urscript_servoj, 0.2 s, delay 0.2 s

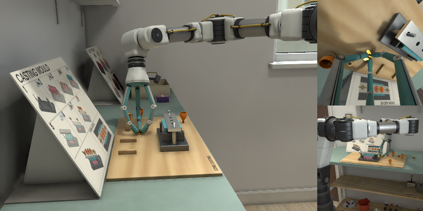R joints 93 48 -92 101 100 -76 -48, 611 -168 24, -5 29 -96, -15 95 29, 11, tips 0 -12 199, 11 6 199, -10 6 199. Torso joints 283. Base. Camera 473 851 334, 7 -97 -22, -100 -7 -2
servoj([1.6262, 0.8432, -1.5974, 1.7570, 1.7499, -1.3254, -0.8460])
rq_move(239)
set_thumb([0.000, -0.012, 0.199])
set_index([0.011, 0.006, 0.199])
set_middle([-0.010, 0.006, 0.199])
set_torso([0.283])
set_base([0.000, 0.000, 0.0000])

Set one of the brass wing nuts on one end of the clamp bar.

servoj([1.6947, 0.7158, -1.6964, 1.8055, 1.5709, -1.4613, -0.6416])
rq_move(255)
set_thumb([0.000, -0.006, 0.197])
set_index([0.003, 0.001, 0.196])
set_middle([-0.002, 0.001, 0.196])
set_base([0.000, 0.000, -0.0001])
